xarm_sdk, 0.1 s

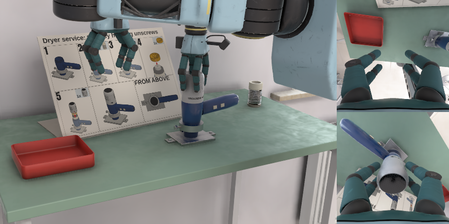R 475 39 161, 0 0 -100, -60 80 0, 51, tips 19 -34 131, 19 34 131, -19 34 131, -19 -34 131. L 474 290 236, 0 0 -100, 0 -100 0, 49, tips 19 33 131, 19 -33 131, -19 -33 131, -19 33 131. Base. Camera -477 777 477, 78 -54 -32, -56 -83 3
right.set_servo_cartesian([474.7, 39.4, 160.6, 180.0, -0.1, -143.0])
right.set_gripper_position(392)
right.move_thumb(18.6, -33.6, 131.3)
right.move_index(18.6, 34.1, 131.0)
right.move_middle(-18.6, 34.1, 131.0)
right.move_ring(-18.6, -34.1, 131.0)
left.set_servo_cartesian([474.1, 290.3, 236.4, 179.9, 0.1, 0.0])
left.set_gripper_position(374)
left.move_thumb(18.6, 32.7, 131.1)
left.move_index(18.6, -32.7, 131.3)
left.move_middle(-18.6, -32.7, 131.3)
left.move_ring(-18.6, 33.0, 131.1)
base.move(0.0, 0.0, 0.0)

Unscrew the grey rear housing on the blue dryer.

right.set_servo_cartesian([474.9, 39.3, 159.7, 180.0, 0.0, -143.0])
right.set_gripper_position(253)
right.move_thumb(18.6, -23.9, 129.3)
right.move_index(18.6, 19.3, 128.0)
right.move_middle(-18.6, 18.9, 128.1)
right.move_ring(-18.6, -19.3, 128.1)
left.set_servo_cartesian([473.9, 290.4, 236.3, 180.0, 0.2, 0.0])
left.set_gripper_position(378)
left.move_thumb(18.6, 32.9, 131.1)
left.move_index(18.6, -33.2, 131.8)
left.move_middle(-18.6, -33.2, 131.8)
left.move_ring(-18.6, 32.4, 131.3)
base.move(-0.1, 0.0, 0.0)
